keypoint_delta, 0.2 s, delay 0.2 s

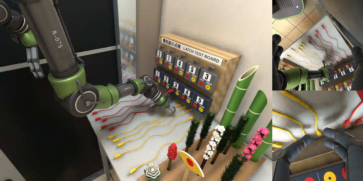R 196 553 665, 58 67 46, -44 -22 87, 22, tips 0 -20 146, 12 19 146, -12 19 147. L -344 257 573, 21 97 9, 21 -14 97, 126, tips 0 75 145, 12 -74 147, -12 -74 147. Base. Camera 1370, 0 56 83, 100 0 0

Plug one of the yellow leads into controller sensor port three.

R493519506519492465532501462t500500500i500500500m500500500 L500500500 B500500500
